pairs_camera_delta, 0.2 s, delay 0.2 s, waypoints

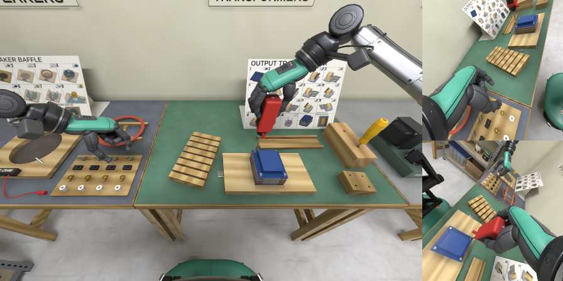R 159 -77 440, 1 69 73, -100 1 1, 36, tips 15 22 124, 20 73 125, 4 73 125, -12 66 122, -28 67 109. L -265 34 447, 12 76 64, -70 52 -49, 26, tips 15 -18 125, 15 -75 126, 6 -43 74, -10 -40 66, -22 -39 60. Base. Head 0 42. Camera 515, 0 -68 -73

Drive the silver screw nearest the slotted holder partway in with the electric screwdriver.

R: position x=+0 y=-4 z=-3 rotation rx=+0.2 ry=-0.1 rz=+0.8 grip=-15 thumb thumb_x=+3 thumb_y=+32 thumb_z=-11 index index_x=+0 index_y=-21 index_z=-6 middle middle_x=+1 middle_y=-13 middle_z=-4 ring ring_x=+0 ring_y=+0 ring_z=+0 little little_x=+0 little_y=+0 little_z=+0 | L: position x=+0 y=+0 z=+0 rotation rx=+0.0 ry=-0.2 rz=-0.2 grip=+1 thumb thumb_x=+0 thumb_y=+0 thumb_z=+0 index index_x=+0 index_y=+0 index_z=+0 middle middle_x=+0 middle_y=+0 middle_z=+0 ring ring_x=+0 ring_y=-1 ring_z=+0 little little_x=+0 little_y=+0 little_z=+0 | base forward=+0 left=+0 turn_left=+0.0 | head pan=-0.8 tilt=-0.2
